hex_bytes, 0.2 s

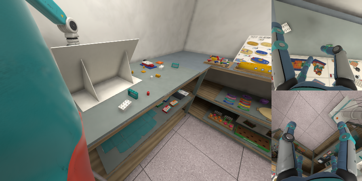R 521 -24 -135, 0 100 0, -61 0 79, 126, tips 0 -73 123, 72 0 123, 0 72 123, -72 0 123. L -352 203 581, 0 100 2, -14 -2 99, 32, tips 0 23 123, 96 0 108, 0 -23 123, -96 0 108. Base. Head 52 34. Camera 327, 0 57 82, 100 0 0

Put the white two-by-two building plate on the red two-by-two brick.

8127FF7F980080080000080080080080080080080080080080080080080C7F97FD800800800BE7800800800800800800800800800800800800745803815800800
